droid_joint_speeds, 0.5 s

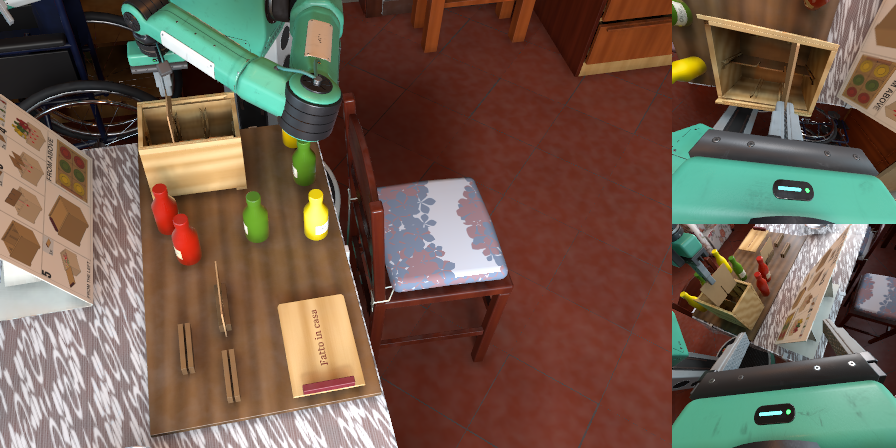R joints 26 64 20 125 -67 94 -13, 426 -343 377, 35 68 -64, 88 -48 -2, 110. L joints 98 22 -78 127 -72 93 137, 348 11 267, -7 -4 -100, 50 -86 0, 2. Torso joints 567. Base. Camera 1305 710 1281, -58 -19 -79, -33 94 2

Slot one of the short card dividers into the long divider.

[0.00, 0.00, 0.00, 0.00, 0.00, 0.00, 0.00, 0.00, -0.03, -0.06, -0.13, 0.08, -0.20, -0.03, 0.11, 1.00, 0.000, 0.000, 0.000, 0.000]
